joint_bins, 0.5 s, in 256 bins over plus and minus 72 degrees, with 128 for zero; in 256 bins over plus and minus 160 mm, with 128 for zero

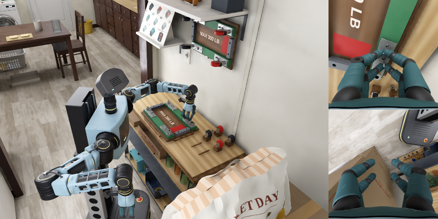R joints 82 126 -63 133 -72 101 91, 232 -450 162, 1 0 -100, -16 99 0, 33, tips 19 -25 131, 19 25 131, -19 25 131, -19 -25 131. L joints 68 66 -59 100 -98 104 85, 462 358 80, -4 3 -100, 58 82 0, 0, tips 19 8 130, 19 -7 131, -19 -5 131, -19 8 131. Torso joints 594. Base. Camera 445 -1081 1129, -8 82 -57, 99 11 1

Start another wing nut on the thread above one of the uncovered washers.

128 128 128 128 128 128 128 76 128 128 128 128 128 128 128 128 128 128 128 128 128 128 128 128 128 128 127 0 129 135 131 128 119 132 128 118 132 128 140 134 128 128 128 128
